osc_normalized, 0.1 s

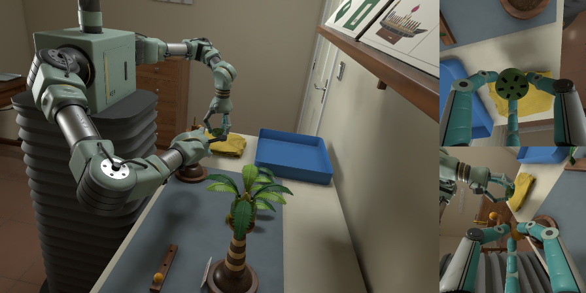R 377 40 191, -5 93 -35, -10 -35 -93, 19, tips 0 -14 145, 16 8 146, -18 9 146. L 401 291 141, 0 -1 -100, -95 -30 0, 54, tips 0 35 147, 32 -18 146, -30 -17 146. Base. Camera 570 -909 648, -12 89 -43, 98 18 10

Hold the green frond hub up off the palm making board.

[-0.047, 0.002, 0.064, 0.116, -0.024, 0.005, 0.95, 0.000, 0.000, 0.000, 0.000, 0.000, 0.000, 0.000, 0.000, 0.000, 0.000, 0.000, 0.000, 0.000, 0.000, 0.000, 0.45, 0.000, 0.000, 0.000, 0.000, 0.000, 0.000, 0.000, 0.000, 0.000, 0.000, 0.000, 0.000]
